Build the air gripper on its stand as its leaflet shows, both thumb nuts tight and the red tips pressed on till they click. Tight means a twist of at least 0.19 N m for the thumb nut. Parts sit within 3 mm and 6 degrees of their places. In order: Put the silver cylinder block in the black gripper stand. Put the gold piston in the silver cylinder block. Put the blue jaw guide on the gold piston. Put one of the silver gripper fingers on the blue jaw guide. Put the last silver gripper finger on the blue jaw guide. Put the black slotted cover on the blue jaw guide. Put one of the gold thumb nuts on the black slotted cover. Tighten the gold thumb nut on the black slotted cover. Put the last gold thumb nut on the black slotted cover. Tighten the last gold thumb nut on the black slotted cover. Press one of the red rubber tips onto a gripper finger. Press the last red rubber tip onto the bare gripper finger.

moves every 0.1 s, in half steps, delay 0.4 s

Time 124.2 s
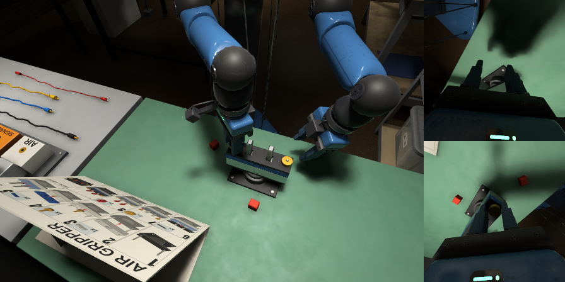C553 R506619332500600500444500583032e484564409 L552630335470594517507520402050e573570405

R500498500500436500500
hold
hold
R500500500500500500481
hold
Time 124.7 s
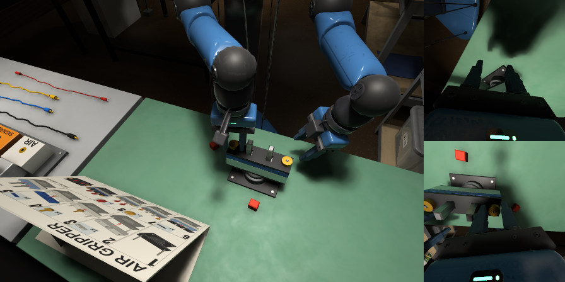C553 R506619332500600500400500502032e484564408 L552630335470594517507520402050e573570405

hold
hold
hold
hold
hold
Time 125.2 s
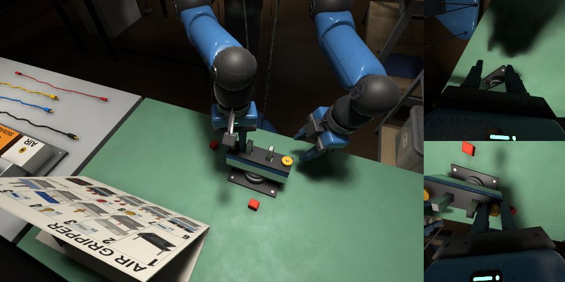C553 R506619332500600500400500497024e484564408 L552630335470594517507520402050e573570405

hold
R499500502500546500500
R499500502500592500500
R499500502500610500500
R500500500500610500500
R500500500500610500500
R500500500500610500500
R500500500500610500500
